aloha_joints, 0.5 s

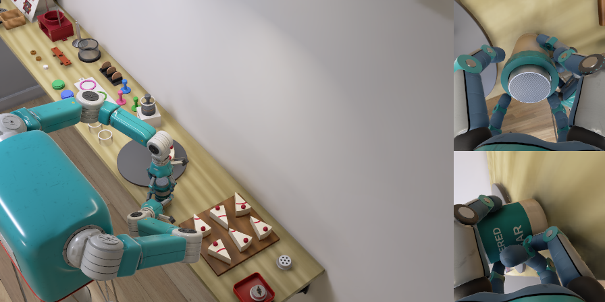R joints 58 14 -103 89 -17 -60 -27, 443 56 20, 76 45 -47, -65 45 -62, 17, tips 0 -49 123, -14 0 91, 0 -19 72, -48 0 128. L joints 71 27 -76 85 -105 82 -3, 458 68 107, 0 0 -100, 27 -96 0, 78, tips 0 45 123, 45 0 123, 0 -46 123, -45 0 123. Torso joints 578. Camera -253 -1000 1626, 48 50 -72, 76 -64 6
[1.244, 0.465, -1.318, 1.476, -1.825, 1.439, -0.057, 0.62, 0.000, 0.045, 0.123, 0.045, 0.000, 0.123, 0.000, -0.046, 0.123, -0.045, 0.000, 0.123, 1.012, 0.250, -1.805, 1.547, -0.303, -1.047, -0.469, 0.13, 0.000, -0.049, 0.123, -0.014, 0.000, 0.091, 0.000, -0.019, 0.072, -0.048, 0.000, 0.128, 0.578]

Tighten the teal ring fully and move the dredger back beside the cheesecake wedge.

[1.188, 0.448, -1.236, 1.475, -1.887, 1.505, 0.986, 0.62, 0.000, 0.046, 0.123, 0.046, 0.000, 0.123, 0.000, -0.046, 0.123, -0.046, 0.000, 0.123, 1.013, 0.247, -1.806, 1.545, -0.299, -1.047, -0.473, 0.01, 0.000, -0.043, 0.122, -0.018, 0.000, 0.080, 0.000, -0.017, 0.080, -0.028, 0.000, 0.127, 0.578]
